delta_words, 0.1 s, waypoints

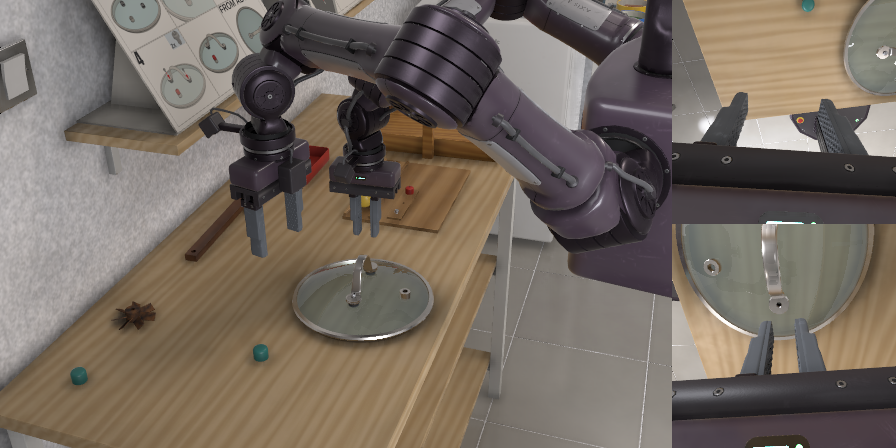R 22 711 1238, 0 100 0, -95 0 32, 20. L -101 557 961, 1 100 0, 56 0 83, 66. Base. Camera 830, -2 49 87, 100 4 0

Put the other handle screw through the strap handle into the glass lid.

R right 39 away 135 tipaway 0 L near 2 ccw 1 B500501500
